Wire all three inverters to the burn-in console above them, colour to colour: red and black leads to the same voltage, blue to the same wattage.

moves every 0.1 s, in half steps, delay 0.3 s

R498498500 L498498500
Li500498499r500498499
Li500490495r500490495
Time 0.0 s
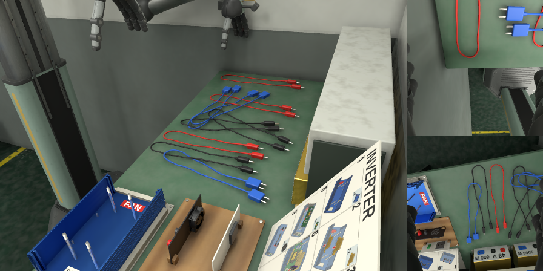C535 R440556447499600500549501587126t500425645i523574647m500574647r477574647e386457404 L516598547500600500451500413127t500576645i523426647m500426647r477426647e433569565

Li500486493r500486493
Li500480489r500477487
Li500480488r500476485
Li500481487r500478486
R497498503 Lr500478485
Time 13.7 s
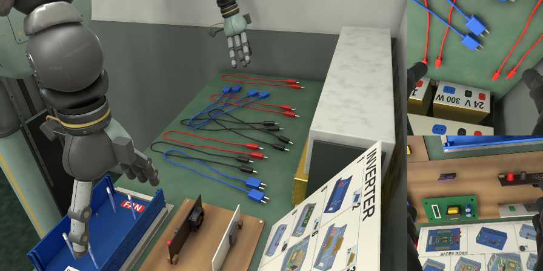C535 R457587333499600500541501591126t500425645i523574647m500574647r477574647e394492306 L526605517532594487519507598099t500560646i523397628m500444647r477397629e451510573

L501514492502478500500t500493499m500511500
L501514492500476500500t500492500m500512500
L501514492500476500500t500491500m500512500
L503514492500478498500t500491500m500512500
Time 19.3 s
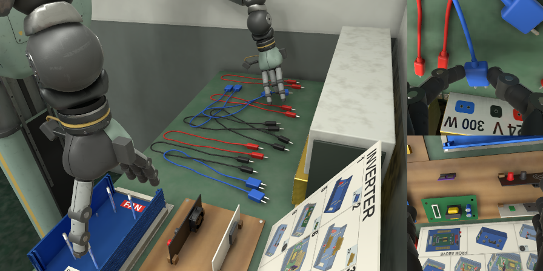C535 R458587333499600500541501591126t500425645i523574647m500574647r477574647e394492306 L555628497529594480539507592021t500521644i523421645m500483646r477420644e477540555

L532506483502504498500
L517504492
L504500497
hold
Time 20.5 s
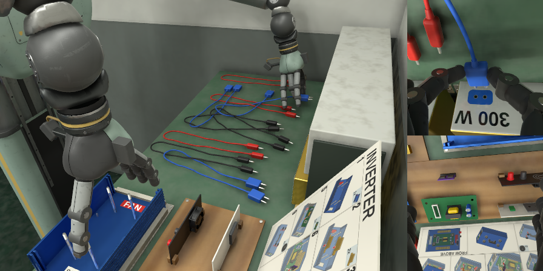C535 R458587333499600500541500591126t500425645i523574647m500574647r477574647e394492306 L569630490525594475557507582021t500521644i523421645m500483646r477422645e486545542

L509496495
L521498489500502500500
L520498487
L513498490
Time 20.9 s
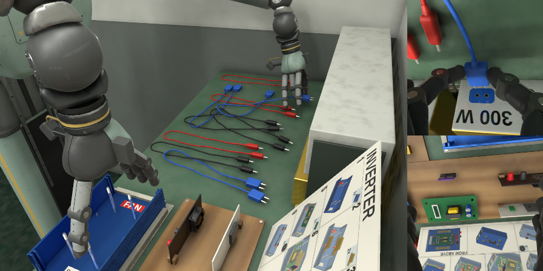C535 R457587333499600500541501591126t500425645i523574647m500574647r477574647e394492306 L570630490525594475558506581021t500521644i523421645m500483646r477422645e488545541

L507496495
L506498497
L506498497
L504498497
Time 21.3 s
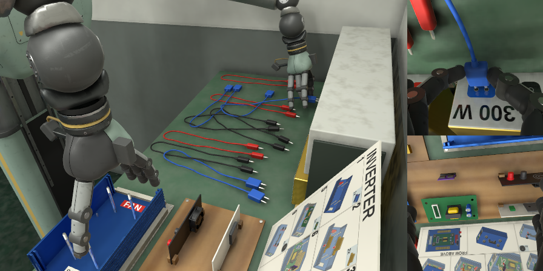C535 R458587333499600500541500591126t500425645i523574647m500574647r477574647e394492306 L574630488524594475559507580021t500521644i523421645m500483646r477422645e490546537

L504496497500500498500t500482493m500525489
L502498498t500479491m500530485
Lt500476489m500535481
Lt500473486m500539477
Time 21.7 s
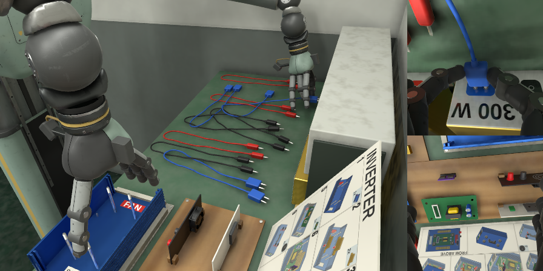C535 R457587333499600500541500591126t500425645i523574647m500574647r477574647e394492306 L575630488524594475559506581021t500521644i523421645m500482646r477422645e491546535

L502496498t500469483m500545470
L507498493t500468482m500546468
L515498490
L522496485t500469483m500547468
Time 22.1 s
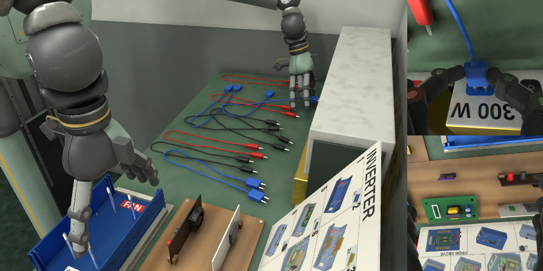C535 R457587333499600500541500591126t500425645i523574647m500574647r477574647e394492306 L575630488524594475559506581020t500520643i523421645m500482646r477422645e491546535

L524496482
L522496483
hold
hold
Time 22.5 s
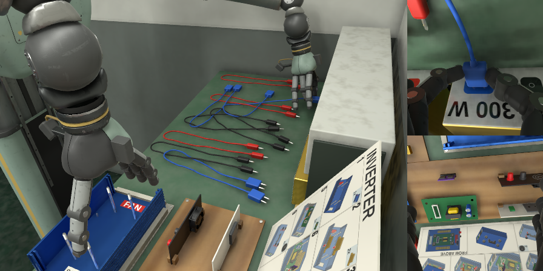C535 R457586333499600500541501591126t500425645i523574647m500574647r477574647e394492306 L578630487524594475558506581019t500519643i523421645m500482646r477422645e493546531

R500500498 L497496492
L488498498
L488498498
hold
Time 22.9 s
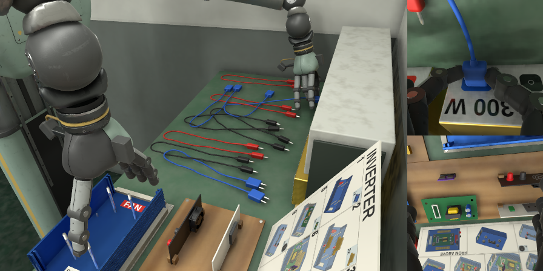C535 R457587333499600500541501591126t500425645i523574647m500574647r477574647e394492306 L578630487524594475558506581019t500519643i523421645m500482646r477422645e493546531

hold
L496494499500500500500
hold
L494496499
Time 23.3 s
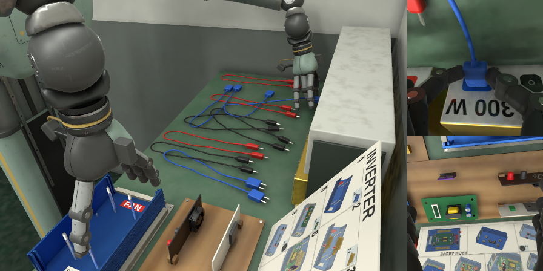C535 R458587333499600500541501591126t500425645i523574647m500574647r477574647e394492306 L578630487525594475558506581019t500519643i523421645m500483646r477422645e492546533

hold
Lt500473487m500541474
L492498499t500488496m500520492
L490498499500502500500t500501500m500501500
L490498499m500499500
